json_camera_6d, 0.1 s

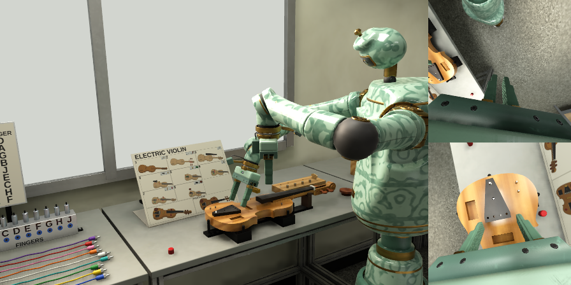R 90 219 1560, -33 94 2, -47 -18 86, 70. L 153 101 1152, 4 97 23, -12 23 -96, 13. Base. Camera 684, -3 -97 -23
{"right": {"position": [0.090, 0.219, 1.560], "rotation": [-0.817, -0.274, -0.508, -0.475, -0.182, 0.861], "gripper": 0.070}, "left": {"position": [0.153, 0.101, 1.152], "rotation": [0.992, -0.009, -0.127, -0.121, 0.235, -0.964], "gripper": 0.013}, "base": [0.000, 0.000, 0.000]}

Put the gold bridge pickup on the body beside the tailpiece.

{"right": {"position": [0.103, 0.199, 1.596], "rotation": [-0.873, -0.257, -0.414, -0.386, -0.155, 0.909], "gripper": 0.070}, "left": {"position": [0.153, 0.101, 1.153], "rotation": [0.992, -0.010, -0.127, -0.121, 0.235, -0.965], "gripper": 0.013}, "base": [0.000, 0.000, 0.000]}
